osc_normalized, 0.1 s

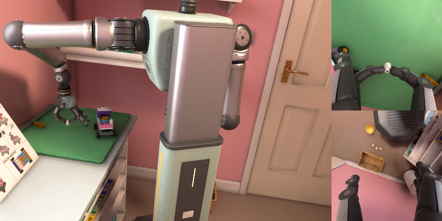R 348 -157 92, 0 0 -100, 0 100 0, 126, tips 0 -75 145, 23 74 147, 0 74 147, -23 74 147. L 358 428 77, 0 -5 -100, 27 96 -5, 10, tips 0 16 128, 23 -89 140, 0 -12 130, -23 -93 137. Base. Camera -959 452 716, 85 -34 -39, -33 -94 9

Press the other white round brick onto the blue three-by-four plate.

[0.000, 0.000, 0.000, 0.000, 0.000, 0.000, -1.00, 0.000, 0.000, 0.000, 0.000, 0.000, 0.000, 0.000, 0.000, 0.000, 0.000, 0.000, 0.000, -0.037, -0.103, 0.089, 0.001, -0.005, -0.030, 1.00, 0.000, 0.000, 0.000, 0.000, 0.000, 0.000, 0.000, 0.000, 0.000, 0.000, 0.000, 0.000, 0.000, 0.000, 0.000]
